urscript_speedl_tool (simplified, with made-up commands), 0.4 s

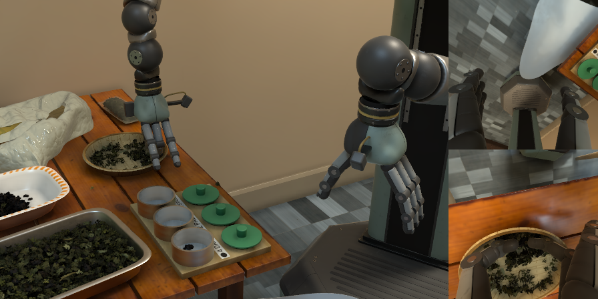R -159 717 1359, 5 99 -13, 37 -14 -92, 13, tips 0 -16 129, 23 101 131, 0 15 131, -23 102 129. L 227 562 900, 0 100 0, -85 0 53, 126, tips 0 76 145, 23 -74 147, 0 -74 147, -23 -74 147. Base. Camera 724, 0 46 89, 100 0 0

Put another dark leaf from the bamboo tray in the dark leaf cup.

right: speedl(in_tool([0.001, 0.000, 0.004, 0.00, 0.00, 0.00]), a=5)
right: rq_move(234)
right: set_thumb([0.000, 0.010, -0.003])
right: set_index([0.000, 0.000, 0.000])
right: set_middle([0.000, -0.008, 0.000])
right: set_ring([0.000, 0.000, 0.000])
left: speedl(in_tool([0.000, 0.000, 0.000, 0.00, 0.00, 0.00]), a=5)
left: rq_move(0)
left: set_thumb([0.000, 0.000, 0.000])
left: set_index([0.000, 0.000, 0.000])
left: set_middle([0.000, 0.000, 0.000])
left: set_ring([0.000, 0.000, 0.000])
set_base([0.000, 0.000, 0.000])
